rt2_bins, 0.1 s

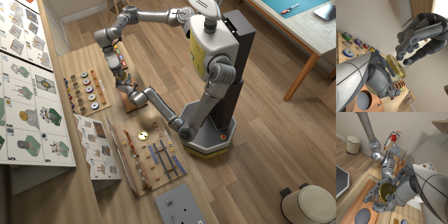R 579 -89 1090, -2 0 -100, -3 100 0, 17, tips 16 27 122, 18 75 124, 6 47 80, -11 43 72. L 572 -130 1029, -25 -96 -8, -97 25 1, 23, tips 13 -15 135, 24 -60 129, 5 -49 127, -12 -57 126. Base. Camera 495 854 2061, -9 -51 -85, -95 30 -8

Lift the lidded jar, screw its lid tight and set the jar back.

0 128 128 125 128 128 128 213 128 128 128 128 128 128 128 128 128 128 128 128 128 128 128 128 128 128 235 128 128 128 128 128 128 128 128 128 128 128 128 128 128 128
